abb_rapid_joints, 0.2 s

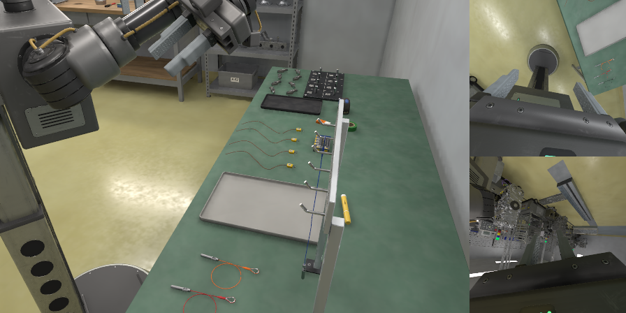R joints 112 -1 61 104 67 82 104, 193 -527 568, -83 8 -55, 15 -92 -36, 34. L joints 158 3 -105 109 -47 60 -149, 316 -7 530, 0 0 -100, 0 -100 0, 110. Torso joints 844. Camera 3 -1015 735, 45 70 -55, 84 -54 0
T_ROB_R: MoveAbsJ [111.8,-1.2,61.2,104.2,66.8,81.9,104.2], vmax, fine, tool0;
T_ROB_R: g_MoveTo 34.0;
T_ROB_L: MoveAbsJ [158.4,3.3,-104.6,109.0,-47.4,59.8,-148.9], vmax, fine, tool0;
T_ROB_L: g_MoveTo 110.0;
Set_torso [844.5];

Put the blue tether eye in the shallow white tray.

T_ROB_R: MoveAbsJ [97.3,-0.5,54.3,103.7,67.1,81.2,92.3], vmax, fine, tool0;
T_ROB_L: MoveAbsJ [158.4,3.4,-104.5,109.0,-47.4,59.8,-148.8], vmax, fine, tool0;
